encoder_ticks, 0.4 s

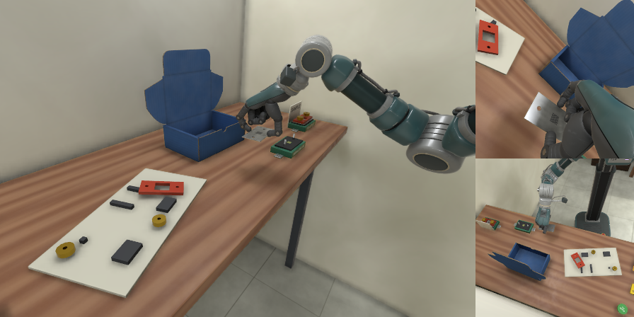R joints 7 46 13 112 40 -86 13, 491 -401 102, -2 -4 -100, 99 -15 -1, 27, tips 16 18 107, 16 76 108, 6 44 66, -10 40 60, -21 40 54. Torso joints 726. Base. Camera 346 188 345, 28 -84 -46, -94 -34 5
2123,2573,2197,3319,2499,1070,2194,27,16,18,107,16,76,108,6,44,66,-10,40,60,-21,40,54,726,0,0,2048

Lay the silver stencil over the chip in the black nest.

2019,2604,2348,3226,2555,1136,2086,12,17,22,106,17,72,107,6,44,66,-10,41,59,-21,40,54,726,0,0,2048
